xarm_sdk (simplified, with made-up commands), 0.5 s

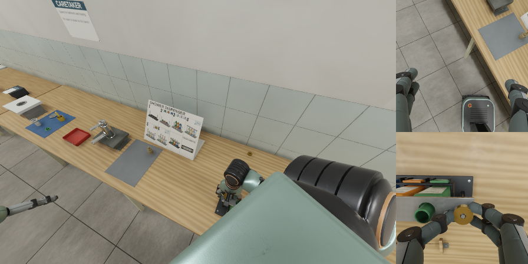R 239 -300 972, 0 0 -100, 83 56 0, 20, tips 0 -19 145, 12 18 146, -12 18 146. L 501 302 1207, 42 -6 -91, -2 -100 5, 126, tips 0 75 145, 12 -74 147, -12 -74 147. Base. Head -35 47. Camera 117 -46 1677, 56 -39 -73, -58 -82 0
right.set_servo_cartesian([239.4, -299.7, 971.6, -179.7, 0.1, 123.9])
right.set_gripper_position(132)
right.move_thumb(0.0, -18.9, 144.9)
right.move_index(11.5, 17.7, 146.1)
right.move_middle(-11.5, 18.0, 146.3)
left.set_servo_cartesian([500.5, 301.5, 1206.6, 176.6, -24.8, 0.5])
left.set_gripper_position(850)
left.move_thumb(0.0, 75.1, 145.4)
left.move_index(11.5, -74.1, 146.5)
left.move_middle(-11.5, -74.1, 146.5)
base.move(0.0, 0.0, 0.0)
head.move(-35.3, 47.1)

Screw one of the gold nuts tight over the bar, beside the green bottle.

right.set_servo_cartesian([239.9, -299.3, 970.7, -180.1, 0.4, 58.9])
right.set_gripper_position(33)
right.move_thumb(0.0, 0.2, 136.8)
right.move_index(11.5, 2.5, 141.2)
right.move_middle(-11.5, 1.9, 140.5)
left.set_servo_cartesian([500.7, 301.6, 1206.5, 176.6, -24.8, 0.5])
base.move(0.2, 0.0, 0.0)
